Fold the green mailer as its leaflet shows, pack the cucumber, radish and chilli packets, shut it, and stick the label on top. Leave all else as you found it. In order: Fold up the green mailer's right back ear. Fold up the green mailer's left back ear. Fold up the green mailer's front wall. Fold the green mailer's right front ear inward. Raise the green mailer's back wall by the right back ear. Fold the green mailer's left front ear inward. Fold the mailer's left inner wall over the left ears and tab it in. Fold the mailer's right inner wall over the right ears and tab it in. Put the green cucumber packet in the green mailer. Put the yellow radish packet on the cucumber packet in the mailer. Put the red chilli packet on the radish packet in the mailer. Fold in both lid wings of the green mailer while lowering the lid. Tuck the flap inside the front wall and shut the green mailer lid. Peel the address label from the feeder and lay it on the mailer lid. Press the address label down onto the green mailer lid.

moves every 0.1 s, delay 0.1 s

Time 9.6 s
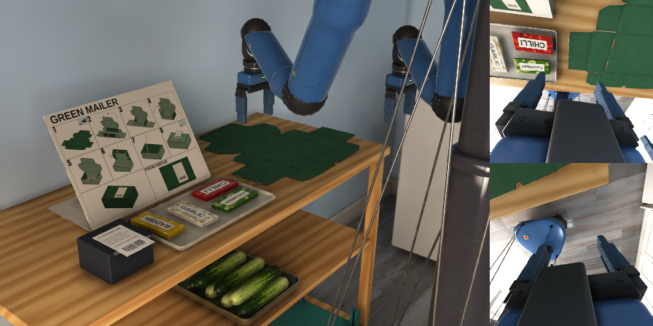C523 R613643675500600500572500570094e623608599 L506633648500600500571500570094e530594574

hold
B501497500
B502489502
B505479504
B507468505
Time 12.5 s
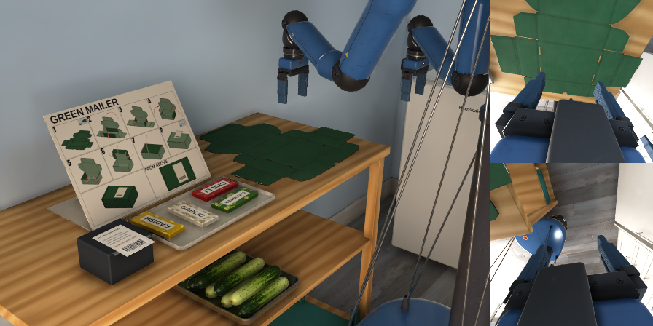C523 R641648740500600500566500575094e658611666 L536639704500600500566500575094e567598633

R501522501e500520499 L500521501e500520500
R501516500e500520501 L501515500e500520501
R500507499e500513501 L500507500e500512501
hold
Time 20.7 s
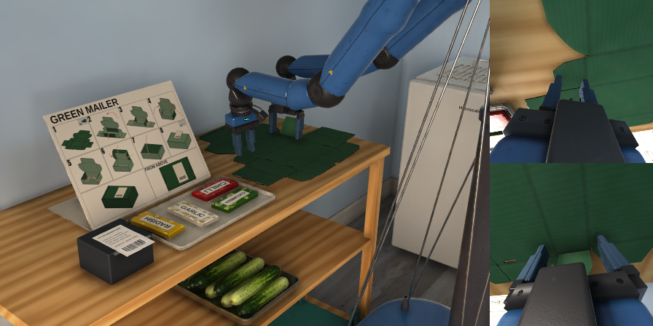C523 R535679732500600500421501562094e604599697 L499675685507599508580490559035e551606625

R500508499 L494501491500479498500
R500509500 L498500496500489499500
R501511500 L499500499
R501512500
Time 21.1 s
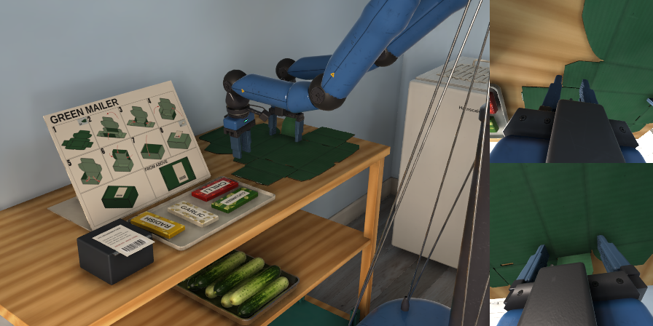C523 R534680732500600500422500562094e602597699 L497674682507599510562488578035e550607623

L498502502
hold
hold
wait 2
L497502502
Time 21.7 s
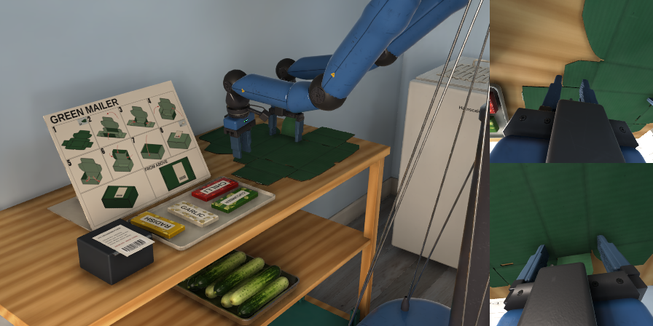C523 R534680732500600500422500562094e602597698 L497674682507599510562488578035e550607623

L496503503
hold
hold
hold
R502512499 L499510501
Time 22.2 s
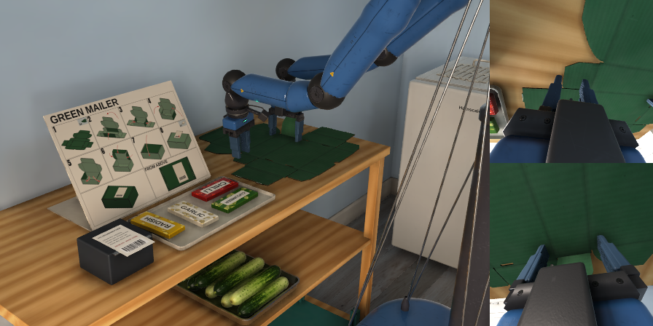C523 R534680732500600500422500562094e602598698 L496675682507599510562488578035e550607623

R503512498 L499518501
L499516501
L500509502
L502504505
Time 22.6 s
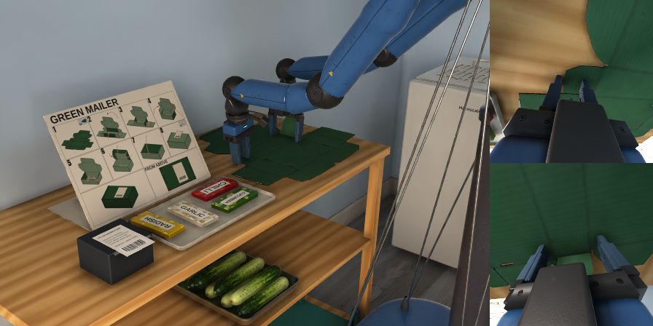C523 R534680732500600500422500562094e602598698 L496680682508599510562488578035e549606624

L505504508
L505504509
L504503507
R502512497 L503501506
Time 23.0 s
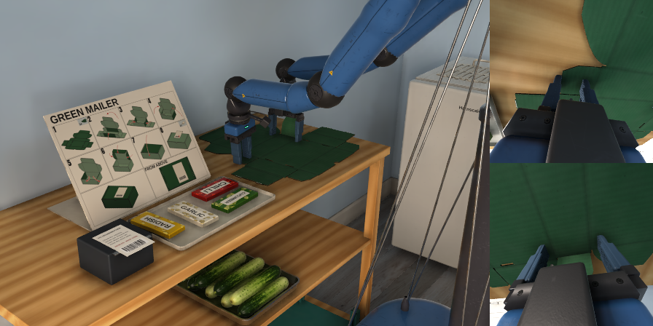C523 R534680732500600500422500562094e602598698 L497680683507599508562489578038e550606624

L503497506
L504493507
L504490507
L505488509
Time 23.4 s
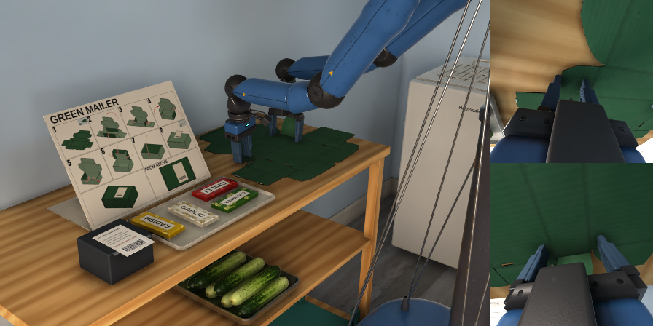C523 R534680732500600500422500562094e602598698 L497678683506599508562490578038e550606624

L507487510
L508487512
L509488513
L510490515
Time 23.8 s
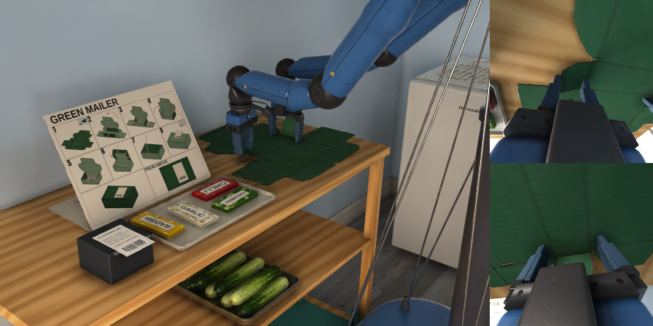C523 R534680732500600500422500562094e602598698 L499671685506599508562490578038e551607625

L512492517
L514495520
L516499523
L518506525
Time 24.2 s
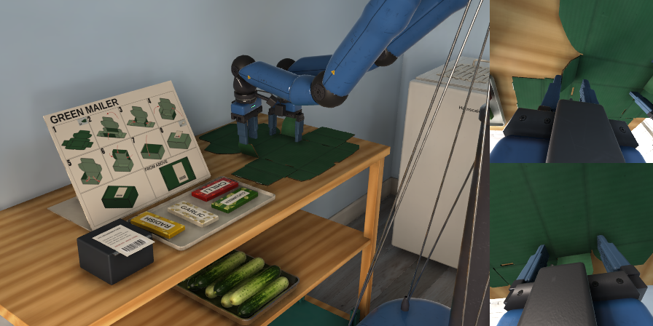C523 R534680732500600500422500562094e602598698 L503665690506599508562490578037e552606627

L518513525
L517520524
L515526521
L511530515
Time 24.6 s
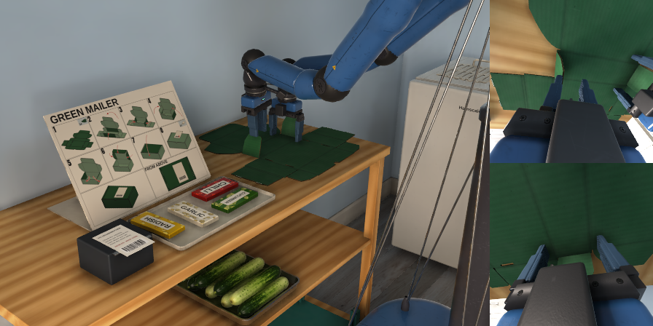C523 R535680732500600500422500562092e602597699 L511664701507599509562489578033e554604632

L508527513
L506519511
L504517508
L501511505
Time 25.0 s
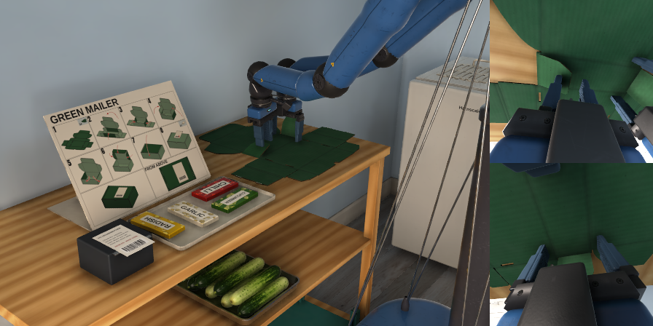C523 R535680732500600500422500562092e602598698 L515675706508599509562488578036e555603636

L499503501
L496493493
L495486484500503500500
L504484475501513504500
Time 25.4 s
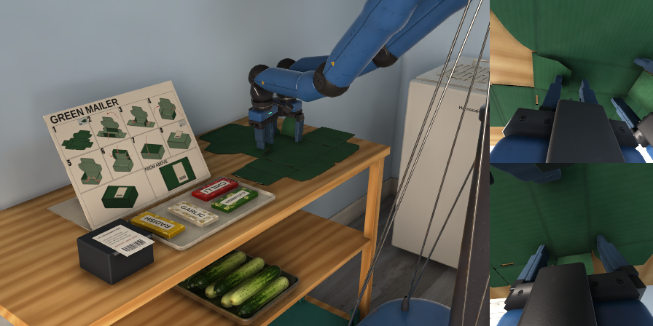C523 R535680732500600500422500562092e602598698 L516676705507599510562488578035e555603635

L517486467501524507509
L530491468501532508500
L538497475500537508500
L545504485499538507500
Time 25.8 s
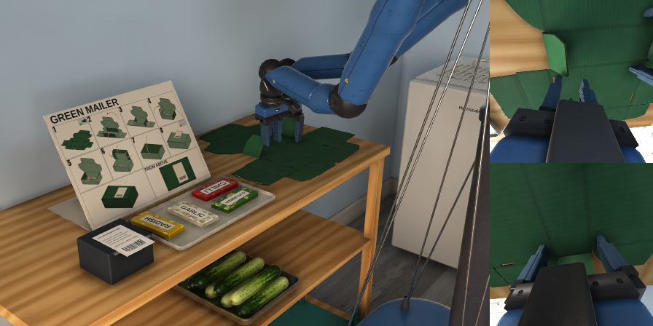C523 R535680732500600500422500562092e602598698 L522669692502599511584493554035e566614620

L551508494497538506500
L553509498497538506500
L553509499497538506500
L553509498497537506500
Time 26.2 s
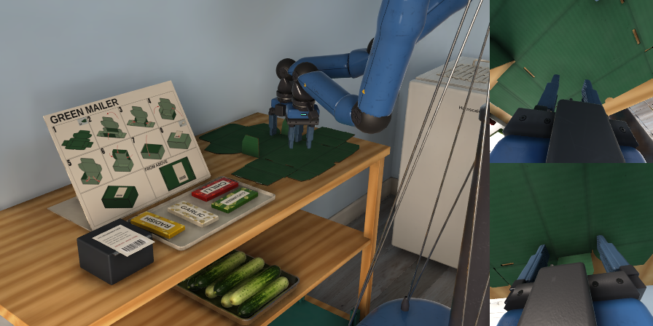C523 R535680732500600500422500562092e602598698 L544671687496600509600504498044e578619609

L552508498497536505500
L543507499497530504500
L531506499498522503500
L517504500499513502500
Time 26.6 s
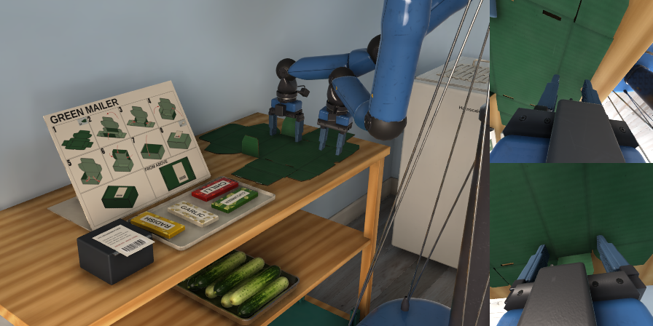C523 R535680732500600500422500562092e602598698 L567674686491599508584512447044e584620603

hold
hold
hold
hold
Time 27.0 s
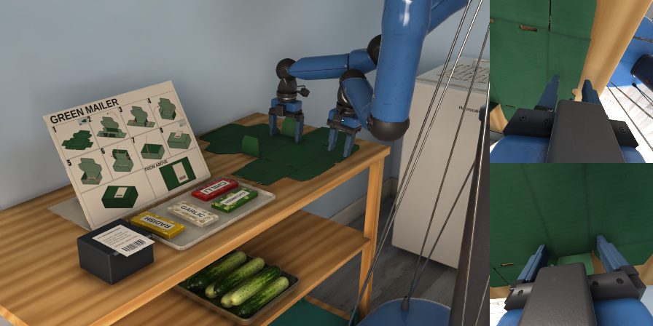C523 R535680732500600500422500562092e602598698 L572675685490599508577513438044e585621601

R504513498 L499508501
R505513498 L500515501
R506513498 L499514501
L498508502
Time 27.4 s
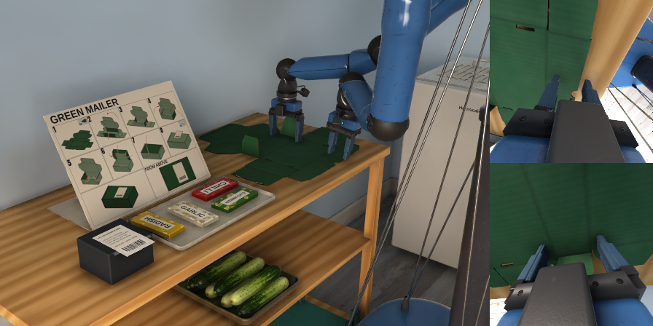C523 R535680732500600500422500562092e603598698 L572678685490599508578513438044e585621601

L495504504
L492503506
L491503507
L493502507
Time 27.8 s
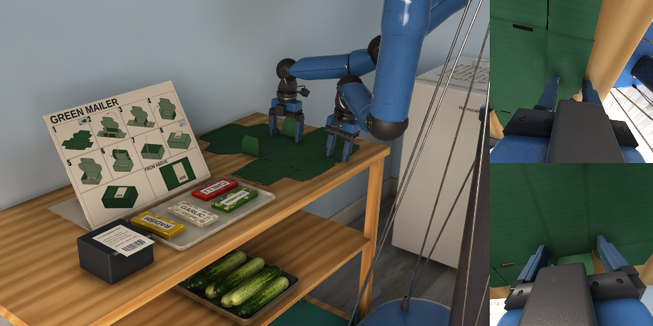C523 R535680732500600500422500562092e603598698 L571680686491599507578512438046e584620603

L494499506
L494497506
L494492506504500499500
L494488507507500497500
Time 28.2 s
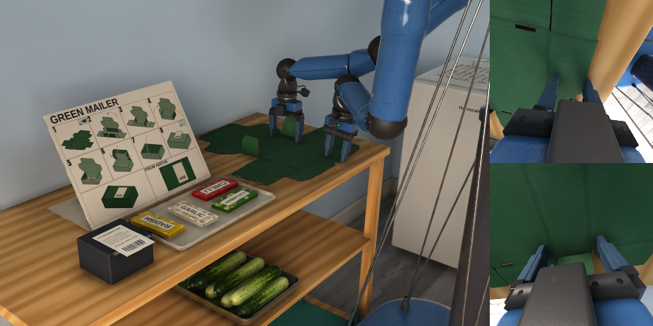C523 R535680732500600500422500562092e603598698 L570680686492599506578510438047e584620604

L493486508509499496500
L492485509510499496500
L490484511508500497500
L490485510506500497500
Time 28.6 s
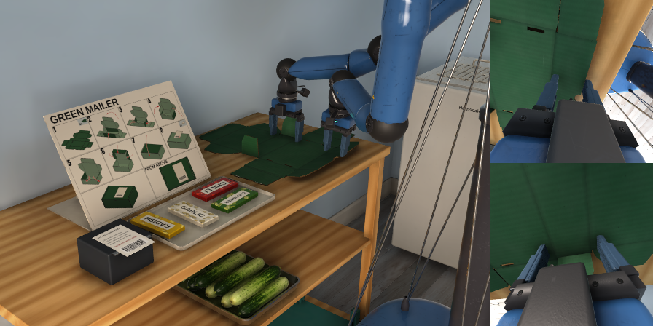C523 R535680732500600500422500563092e603598698 L569674687499599516579511439044e584621600

L492487508505500497500
L492489507504500497500
L490491509504500497500
L488493511504500497500
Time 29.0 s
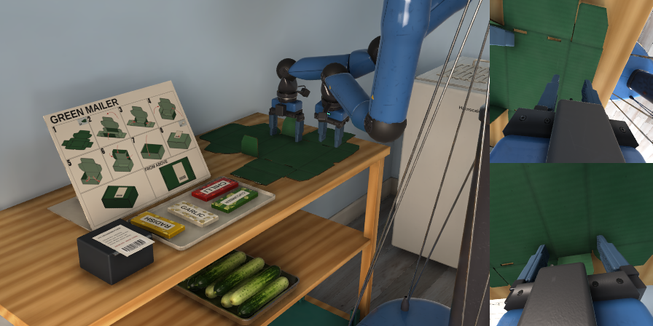C523 R535680732500600500422500563092e603599698 L565668691504597524579512440044e583621601

L486496513
L485500514501500499500
L484503512
L485507508
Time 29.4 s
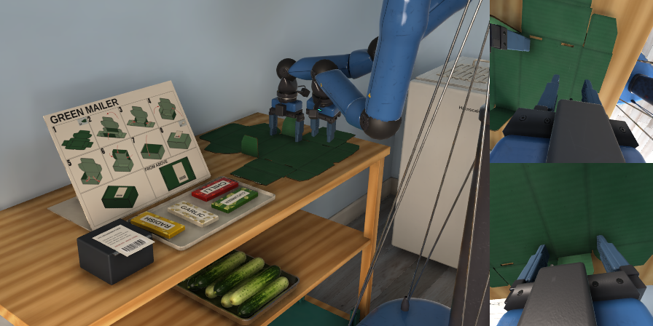C523 R535680732500600500422500563092e603599698 L559666696507596528580512441044e581620605

L489511503501500499500
L493515497503500498491
L497517492503500498500
L500518488502500498473
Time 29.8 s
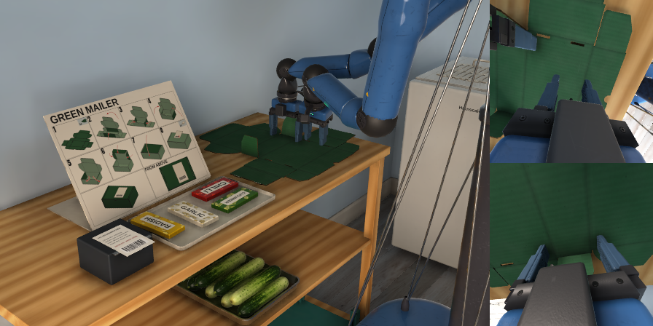C523 R535680732500600500422500563092e603599698 L555670697508595530580512441044e579620606

L502516487499501496500
L504513487497502493468
L505507491497502492500
L505504494498502494500
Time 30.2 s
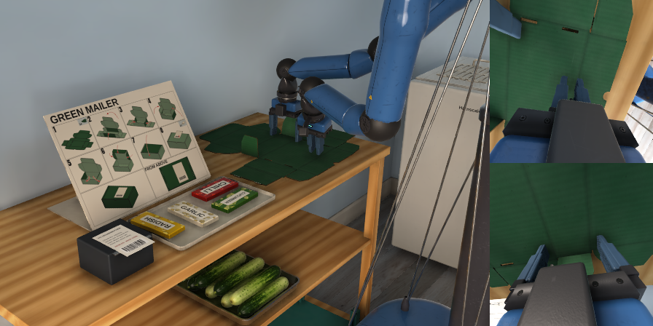C523 R535680732500600500422500563092e603599698 L556677690517594529579505439003e580620602

L503504498499502497500
L501505500499501499500
L500506501
L500507501
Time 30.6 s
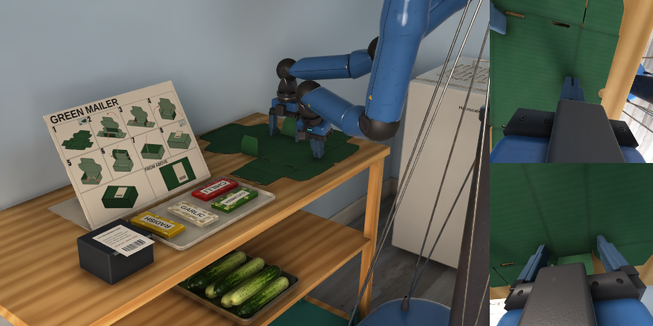C523 R535680732500600500422500563092e603599698 L557679689521594527578501438002e580620602

L500510501
L500512501
hold
L500512501499500499500
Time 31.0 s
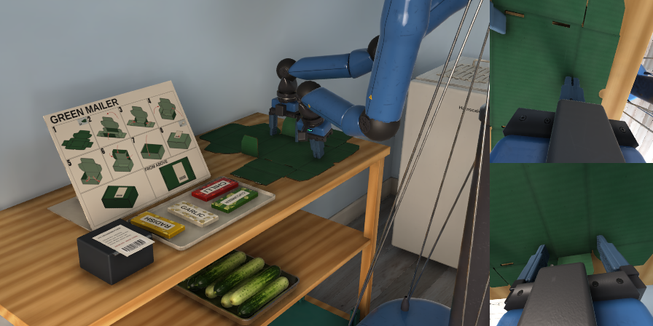C523 R535680732500600500422500563092e602598698 L557679689521594527578501438002e580620602

hold
hold
L500505501
L501497500499500501540
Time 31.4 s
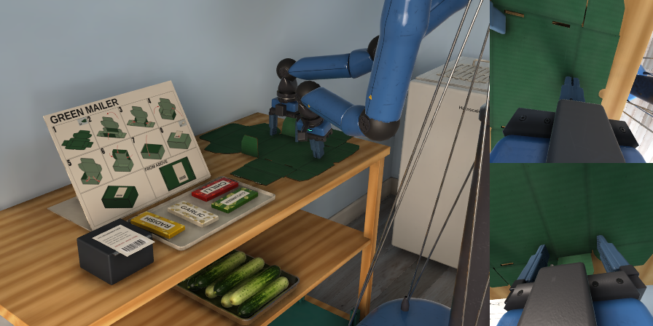C523 R535680732500600500422500563092e603598698 L557679689521594527578500438002e580620602

L509490497495499507540
L517485494491499514540
L524491494490499516540
L526499496490499515540
